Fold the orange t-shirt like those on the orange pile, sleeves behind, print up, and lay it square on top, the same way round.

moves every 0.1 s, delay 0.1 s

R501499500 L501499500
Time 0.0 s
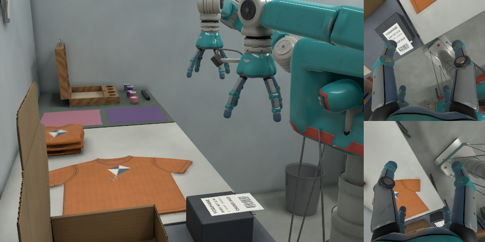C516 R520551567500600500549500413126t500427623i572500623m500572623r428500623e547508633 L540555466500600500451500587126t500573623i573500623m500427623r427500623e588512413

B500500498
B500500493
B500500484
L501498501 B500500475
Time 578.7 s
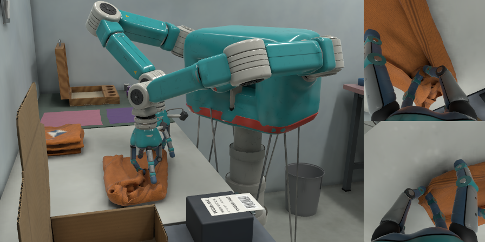C516 R480609549507600501416506447000t500495624i576500621m500507623r425500622e435511587 L475609505500600498596501528000t500505622i594500610m500492622r407500612e536530475

R494490501502502495500e495495512 L499490500501498498500
R491491500502502495500e494498513 L497491499501499498500
R488490499502502495500e493502514 L494491498501499498500
R486491499502502494500 L492491497502499497500
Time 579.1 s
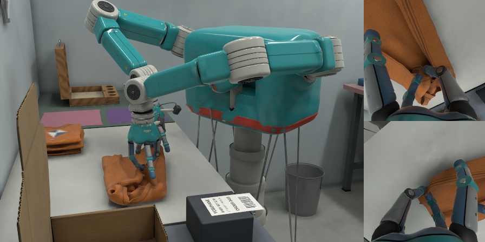C516 R476605549515599504415514450000t500495624i576500621m500507623r425500622e432510593 L474605505503600499595498530000t500505622i594500610m500492622r407500612e535529476

R485493498502502494500 L491492496502499497500
R486496498502502495500 L492495497501499497500
R487497498501502495500 L492497497501499497500
R488500499501502495500 L493499497501499498500
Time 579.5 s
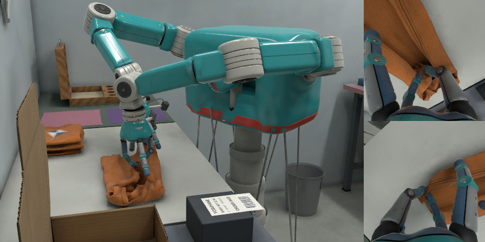C516 R470602548523597506415523453000t500495624i576500621m500507623r425500622e429512599 L470603503508600502595492531000t500505622i594500610m500492622r407500611e533530479

R489503498502501495500 L494501497500499498500
R490506498502501495500 L494503498500499498500
R491508498502501496500 L493505498500499498500
R491509498501502496500 L494505498
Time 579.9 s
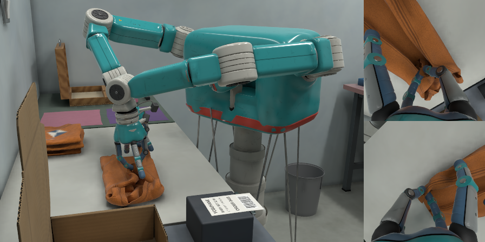C516 R465605547531595508416531456000t500495624i576500621m500507623r425500622e427517602 L467604502511599503594489533000t500505622i594500610m500492622r407500611e530533483

R492510498501501496500 L495506498500500499500
R493511499501501497500 L495507498500499498500
R494511499501501497500 L495507499
R495510499501501497500 L496505499500500499500
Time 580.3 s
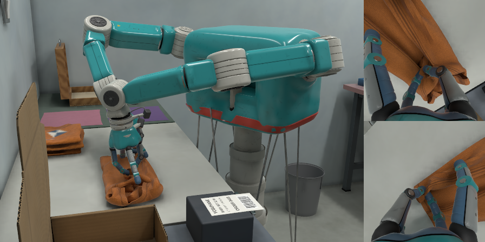C516 R461610546536593509417537458000t500495624i576500621m500507623r425500622e426523602 L464608501513599503593486534000t500505622i594500610m500492622r407500611e527537488

R496508499501501498500 L498505500
R498504500 L499503501
hold
R501499501500500500500
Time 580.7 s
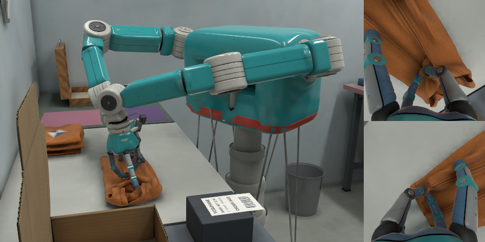C516 R459613546539592510418539459000t500495624i576500621m500507623r425500622e425527601 L463610501514599503593486533000t500505622i594500610m500492622r407500611e525539492

hold
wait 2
R503499501
R506498502500500501500
R509498502499500502500e502492497
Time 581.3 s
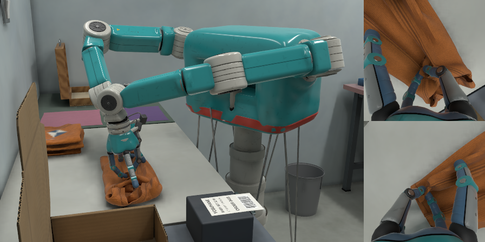C516 R460613546539592510418539459000t500495624i576500621m500507623r425500622e425527601 L463610501514599503593486533000t500505622i594500610m500492622r406500611e525539492

R509498503499500502500
R509499503
R507499502500500501500
R504498501500500501500
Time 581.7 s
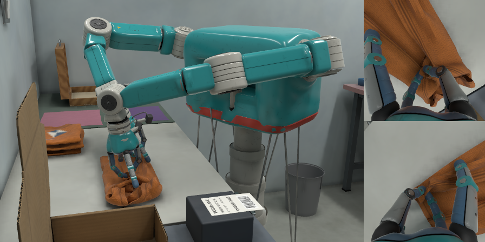C516 R464613547537593509417537459000t500495624i576500621m500507623r425500622e426524600 L463610501514599503593486533000t500505622i594500610m500492622r406500611e525539492

hold
R501499501
hold
Lt500507500m500493500
Lt500509501
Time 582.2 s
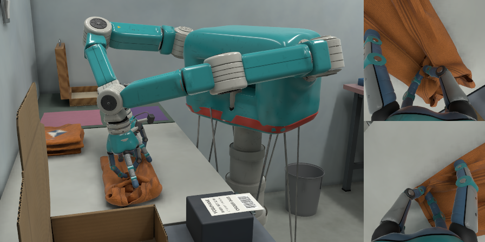C516 R464613547536593509417537459000t500495624i576500621m500507623r425500622e426524600 L463610501514599503593486533000t500505622i594500610m500492622r406500611e525539492

Lt500509501m500493500
Lm500491501
Lm500492501
hold
